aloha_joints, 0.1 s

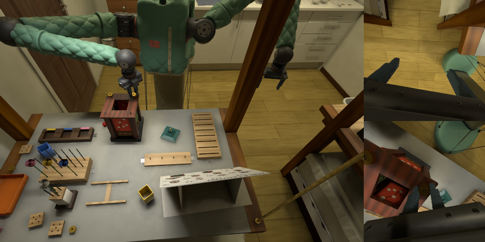R joints 108 44 -102 138 -81 81 -141, 495 -97 238, 0 -1 -100, -79 61 -1, 24. L joints 33 136 -64 135 107 -51 3, 289 659 205, 0 0 -100, 0 -100 0, 110. Torso joints 652. Base. Camera 1211 206 937, -63 -4 -78, -10 99 3
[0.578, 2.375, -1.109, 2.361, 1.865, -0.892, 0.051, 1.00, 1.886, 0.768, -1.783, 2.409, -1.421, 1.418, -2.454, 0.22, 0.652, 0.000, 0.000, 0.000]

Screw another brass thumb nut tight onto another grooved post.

[0.579, 2.376, -1.108, 2.360, 1.867, -0.894, 0.049, 1.00, 1.907, 0.765, -1.802, 2.412, -1.410, 1.393, -1.983, 0.09, 0.651, 0.000, 0.000, 0.000]
